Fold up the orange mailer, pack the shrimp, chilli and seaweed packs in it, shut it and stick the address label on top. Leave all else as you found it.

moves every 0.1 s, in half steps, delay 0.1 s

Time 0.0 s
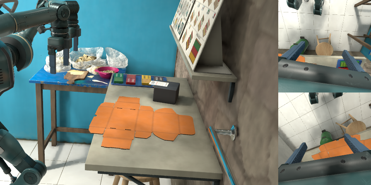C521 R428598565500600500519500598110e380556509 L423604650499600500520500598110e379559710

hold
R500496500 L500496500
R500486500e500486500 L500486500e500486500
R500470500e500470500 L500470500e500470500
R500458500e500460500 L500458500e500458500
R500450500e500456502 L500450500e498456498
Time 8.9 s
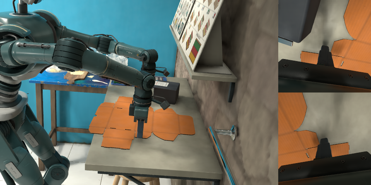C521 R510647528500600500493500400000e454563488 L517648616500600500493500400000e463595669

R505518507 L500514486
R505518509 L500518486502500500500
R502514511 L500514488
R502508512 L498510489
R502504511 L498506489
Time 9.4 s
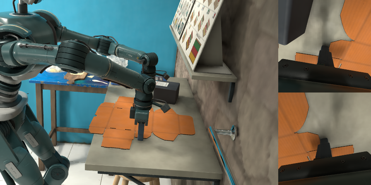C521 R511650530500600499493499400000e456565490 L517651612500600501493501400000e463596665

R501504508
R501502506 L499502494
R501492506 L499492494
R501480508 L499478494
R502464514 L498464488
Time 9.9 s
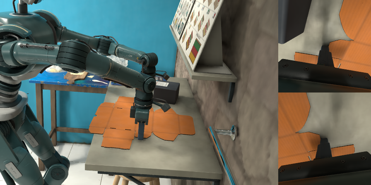C521 R511648531500600499492499400000e456564490 L517648612500600501493501400000e464595665

R501462518 L499462484
R499490506 L499490494
R498526488 L500524510
R497538481 L501538518
R498532486 L502532514
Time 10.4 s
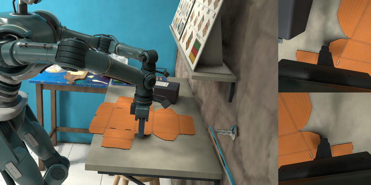C521 R511649530500600500493500400000e455564489 L517649613500600500493500400000e463595666

R500516500 L500516498
R501500516 L499500484
R501488518 L499488482
R500476510502500500500 L499474492498500500500
R502468512512500498500 L498466488486500500500
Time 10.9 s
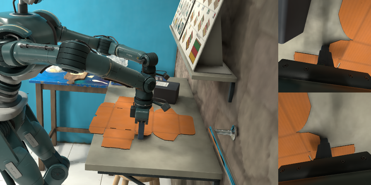C521 R511647532500600501493501400000e456564490 L517648611500600499493499400000e464595665

R501468516525500498500 L499468484475500502500
R501472520533500497500 L499472480469500503500
R502476525535500498500 L498474475465500502500
R503480529533500497500 L499480471467500503500
R503484531529500497500 L499484469471500501500
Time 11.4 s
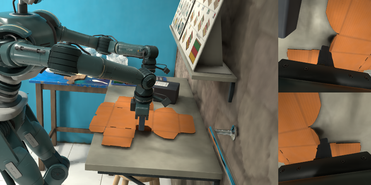C521 R512640538502596530493530405000e450567483 L516641605498596471493470405000e462597670

R503494533520500499500 L497492467480500501500
R503502533512500500500 L498502465488500500500
R502508535502500500500 L498510463498500502500
R502514535494500499500 L497514467506500501500
R503522533488500500500 L497520469512500498500
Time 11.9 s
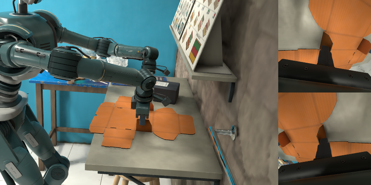C521 R512641547503594535493535406000e453569485 L516642596497594465493465406000e462599666

R502526527484500501500 L498524475516500499500
R501526520482500501500 L499528480518500499500
R502526514482500501500 L501528484518500499500
R500524510486500502500 L500524490514500498500
R501518506489500502500 L499518494511500498500
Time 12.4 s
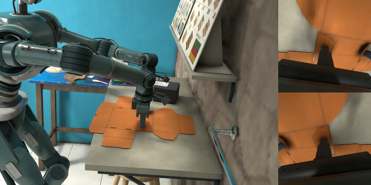C521 R513648552502598520493520402000e459568494 L515649591498598480493480402000e464597657

R501510504494500501500 L499508496506500499500
R500502500 L500502498
R499486494498500500500 L501488506502500500500
R499470484 L501472516502500500500
R495468469496500499500e486476484 L499468532504500501500
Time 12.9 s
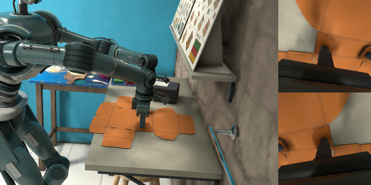C521 R513646550501599516493516402000e459566494 L515646592499599484493484402000e465596656

R487478455492500501500 L493476545506500499500
R465484442488500502500 L474484563512500500500
R441488436486500502500 L452490573514500500500
R417496448488500500500 L427496563512500500500
R402504468490500500500e448504443 L407506548510500500500
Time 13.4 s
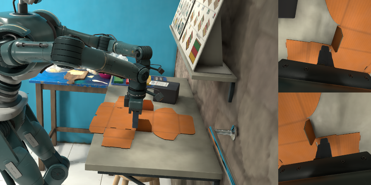C521 R497642535501600505493505400000e450560484 L503642609500600495493495400000e462594673

R396508481492500501500e449508449 L397510536510500500500
R397510487494500501500e452516456 L398512528508500501500
R410518492496500501500e458524461 L409518524
R428524492e470524473 L428524519502500502500
R454526495498500502500 L455528513502500502500e481522519
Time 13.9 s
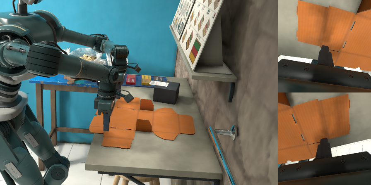C521 R474646532501600500493500400000e438565472 L480647616501600500493500400000e454598687

R476522496 L477524506
R490514498 L489514502
R498504500 L498504500
hold
hold
R503508509 L500506498
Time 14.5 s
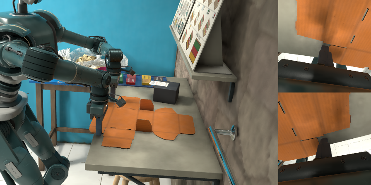C521 R472649532500600500493500400000e437567471 L478650617500600500493500400000e453601688

R502512514 L501512496
R502510514 L499512494
R502506511 L499506492
R503504509 L499504492500502500500
R501502506 L499502494
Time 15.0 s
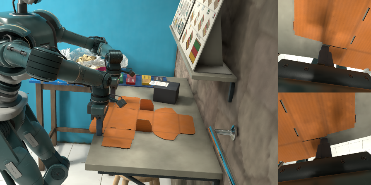C521 R472650534500600499493499400000e440567473 L478651616500600501493501400000e453602687

R501492506 L499492494
R501480508 L499480492
R502466514 L498464486
R501462516 L497462481
R501490504 L499492494
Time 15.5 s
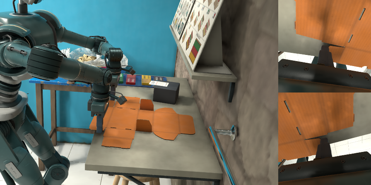C521 R472644536500600499493499400000e439565473 L478645615500600501492501400000e455599685

R500526488 L500526510
R499538482 L501538518
R498532486 L500532514
R500516502e506500503 L500516498
R501500516e516492513 L499500484
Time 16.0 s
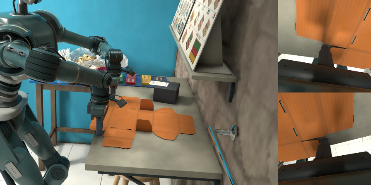C521 R472650533500600500493500400000e439567472 L478651617500600500492500400000e452602688

R501490518e511492510 L499490482
R500476510502500500500e496490497 L500476490498500500500
R502466512512500498500 L498466486486500500500
R501468516525500498500 L499466482475500502500
R501474520533500499500 L497474479469500503500
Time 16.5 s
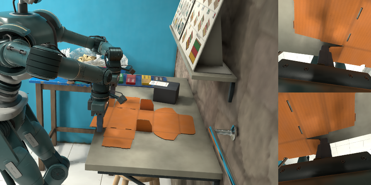C521 R472645537501600508493508401000e436566470 L478645613499600492492492401000e452601688

R502476525535500498500 L498476475465500502500
R504480527533500497500 L498480473467500503500
R503484531529500497500 L499484469471500501500
R503494533521500497500 L497494467480500501500
R502502535510500500500 L498500465488500502500
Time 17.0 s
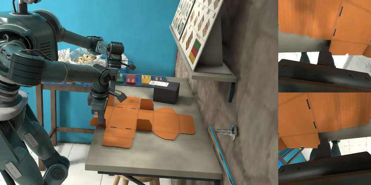C521 R473640543503594534493534406000e429569466 L477641607498594467493466406000e448604692

R502510535502500500500 L498508465498500502500
R503514533494500501500 L497514467506500499500
R503520531488500500500e551486535 L497520469512500498500
R502524527484500501500e556484543 L498526473516500499500
R503526521482500501500 L499528480518500499500
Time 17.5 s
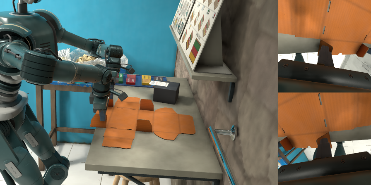C521 R473644553502596529493529404000e441567474 L476645597498596471492471405000e453606683

R501526516482500501500 L499526484518500499500
R500522512486500502500 L500522488514500498500
R501518508492500501500 L499518492510500500500
R501510504496500499500
R500502500498500500500 L500502500502500500500
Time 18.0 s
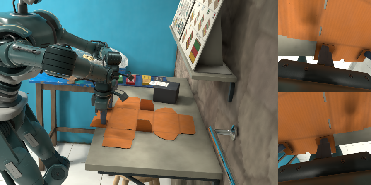C521 R474649556502598517493518402000e449566481 L476649595499598483492483402000e457605676

R499488494498500502500 L499488506502500500500
R499472484498500502500 L499472516504500501500
R499468467496500499500 L503468533504500499500
R500478451492500499500 L508476548506500499500
R506486426488500500500 L519486572510500500500
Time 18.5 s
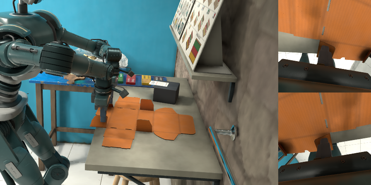C521 R473643549501599513493513401000e444564477 L477644601499599487492487401000e457602680

R516490403486500502500e451498462 L530490592514500500500
R525496395488500502500e451498466 L541496598512500500500
R535504396489500502500 L551502595510500500500
R539508397491500503500 L557506596508500499500
R541508399492500501500 L558508592506500499500
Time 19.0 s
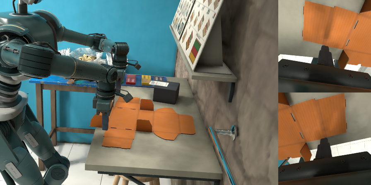C521 R480642525500600504493504400000e432565468 L487643624499600496492496400000e451597693

R536516415e482524487 L550516577506500499500
R531522436494500499500 L540522555
R520526463 L527526533
R512522488 L514524512502500498500
R507514497 L506514503
